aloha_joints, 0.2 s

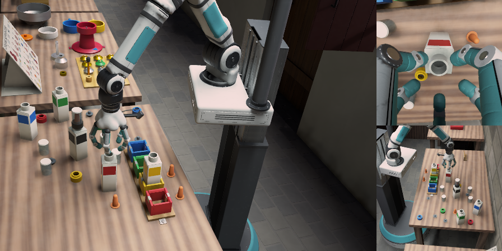R joints -33 27 115 0 38 -13, 460 258 204, 0 0 -100, 70 71 0, 57, tips 0 -37 146, 35 -11 146, 21 30 146, -21 30 146, -34 -11 147. Torso joints 771. Base. Camera 395 1407 1093, -14 -81 -56, -99 9 11
[-0.571, 0.480, 2.006, 0.002, 0.659, -0.221, 0.36, 0.000, -0.037, 0.146, 0.035, -0.011, 0.146, 0.021, 0.030, 0.146, -0.021, 0.030, 0.146, -0.034, -0.011, 0.147, 0.771, 0.000, 0.000, 0.000]

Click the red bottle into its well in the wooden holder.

[-0.565, 0.515, 1.989, -0.006, 0.636, -0.212, 0.36, 0.000, -0.036, 0.146, 0.035, -0.012, 0.146, 0.021, 0.029, 0.146, -0.021, 0.030, 0.146, -0.034, -0.011, 0.147, 0.771, 0.000, 0.000, 0.000]
